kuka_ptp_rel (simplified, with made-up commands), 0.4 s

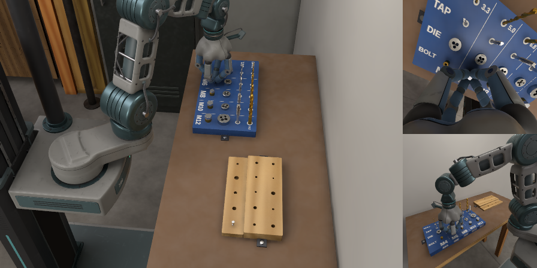R joints -32 -25 12 109 0 58 161, 396 386 47, 0 0 -100, -25 -97 0, 6, tips 0 -13 157, 13 0 157, 0 13 157, -13 0 156. Torso joints 546. Base. Camera 510 -789 980, -9 70 -71, 99 12 -2

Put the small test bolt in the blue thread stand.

PTP_REL {A1 -0.02, A2 0.00, A3 0.05, A4 -0.10, A5 -0.01, A6 0.07, A7 0.32}
GRIP(14.7)
SET_thumb({thumb_x 0.0, thumb_y -4.7, thumb_z 0.7})
SET_index({index_x 5.9, index_y 0.0, index_z 1.3})
SET_middle({middle_x 0.0, middle_y 5.1, middle_z 1.0})
SET_ring({ring_x -5.5, ring_y 0.0, ring_z 1.1})
